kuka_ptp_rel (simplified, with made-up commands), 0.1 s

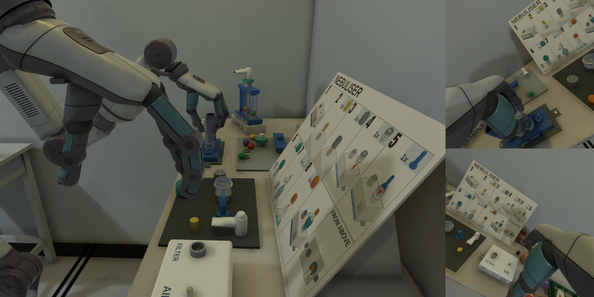R joints 62 56 -32 128 -134 91 -132, 637 -268 1028, 0 0 -100, 100 0 0, 119, tips 21 -14 152, 30 130 154, 6 130 155. L joints 34 13 8 123 13 -94 1, 648 314 895, 5 3 -100, -100 -3 -5, 19, tips 22 -40 152, 30 -77 153, 5 -81 153. Torso joints 473. Base. Camera 774 -575 1187, -8 92 -38, 100 8 -2

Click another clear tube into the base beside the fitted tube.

L: GRIP(3.9)
